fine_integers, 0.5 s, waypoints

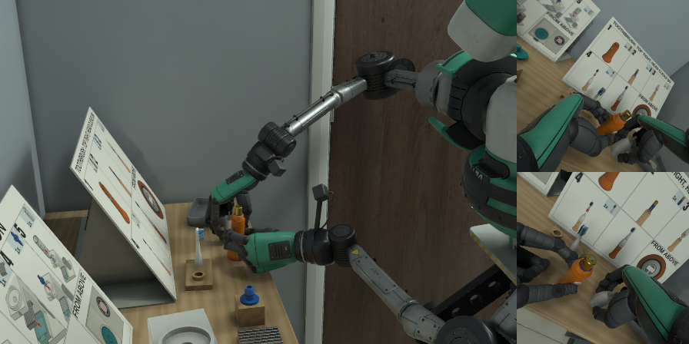R 530 -274 24, 0 0 -100, 99 10 0, 22, tips 15 26 124, 24 63 126, 6 63 125, -10 40 65, -21 39 59. L 513 -197 53, 50 -84 -21, -86 -52 1, 20, tips 16 -27 124, 25 -62 125, 11 -62 125, -10 -43 56, -22 -42 51. Base. Camera 536 848 562, -6 -94 -34, -100 6 -1
53007,-27440,2399,-21039,-23319,-71,2194,1498,2605,12422,2407,6268,12571,613,6329,12532,-958,4039,6549,-2141,3904,5947,51317,-19677,5341,17906,-10050,14404,2008,1632,-2670,12411,2467,-6153,12521,1068,-6204,12498,-994,-4308,5617,-2186,-4188,5051,0,0,0

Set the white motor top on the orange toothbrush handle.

53001,-27453,3743,-21065,-23345,-136,490,1606,3907,12109,2302,5672,12339,624,5596,12223,-952,4031,6024,-1985,3908,5423,51376,-19676,5310,17932,-10185,14344,603,1649,-6607,10608,2110,-4342,11818,553,-4253,11537,-1004,-4330,5612,-2152,-4189,5043,9,3,-10
